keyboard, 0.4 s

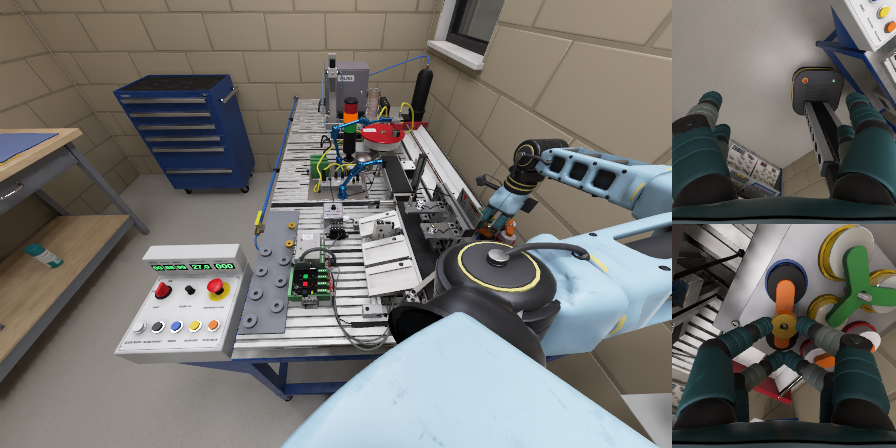R 437 462 439, 1 100 0, 79 0 61, 17, tips 18 -16 130, 19 17 131, -19 5 126, -19 -5 126. L -445 267 -68, 0 100 0, 70 0 72, 112, tips 19 66 131, 19 -66 131, -19 -66 131, -19 66 131. Base. Head -46 46. Camera 571, 0 72 70, 100 0 0

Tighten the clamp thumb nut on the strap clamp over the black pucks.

R> a16 e50 x15
